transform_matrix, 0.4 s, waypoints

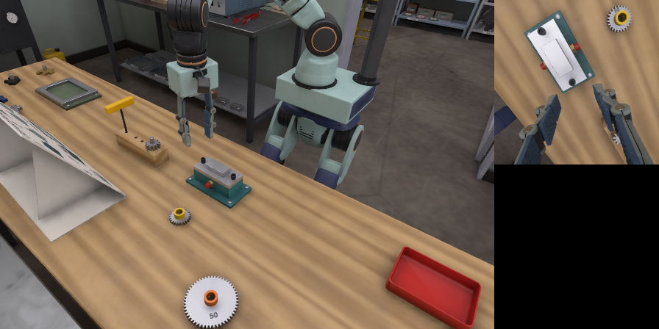R 508 -63 149, 0 -1 -100, 97 -24 0, 52. Base. Camera 964 439 596, -62 -47 -63, -62 78 3
matrix: 0.237 0.971 0.000 0.508 0.971 -0.237 -0.010 -0.063 -0.010 0.002 -1.000 0.149; gripper: 0.052
base: 0.000 0.000 0.000

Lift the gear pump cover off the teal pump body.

matrix: -0.011 1.000 0.002 0.503 1.000 0.011 -0.001 -0.006 -0.001 0.002 -1.000 0.110
